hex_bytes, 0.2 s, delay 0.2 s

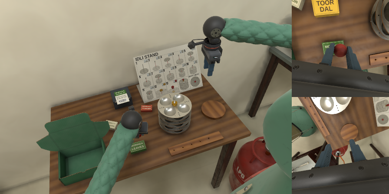R 234 622 776, 0 100 0, -10 0 99, 46. L -114 871 617, 2 93 36, 100 0 -7, 30. Base. Camera 991, -6 71 71, 100 9 0

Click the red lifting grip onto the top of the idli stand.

8008008008008008009489B29697747B37F88DDFFF800800800
